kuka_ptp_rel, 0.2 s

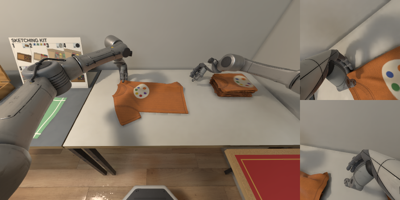R joints 67 66 -75 72 -72 31 -156, 766 -283 54, 4 50 -86, 100 -8 0, 27, tips 15 30 134, 25 72 135, 6 74 135, -11 74 131. L joints 77 36 -68 64 76 -81 44, 775 175 30, -45 0 -89, -89 0 45, 31, tips 15 -27 134, 25 -75 136, 6 -74 136, -11 -73 131. Torso joints 581. Base. Head 0 46. Camera 137 -1 500, 69 0 -72, 0 -100 0

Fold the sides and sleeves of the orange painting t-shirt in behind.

R: PTP_REL {A1 2.20, A2 1.10, A3 -1.95, A4 2.42, A5 -3.35, A6 0.12, A7 4.26}
R: GRIP(31.0)
L: PTP_REL {A1 0.12, A2 -0.01, A3 0.06, A4 -0.08, A5 0.06, A6 -0.12, A7 -0.06}
L: GRIP(31.0)
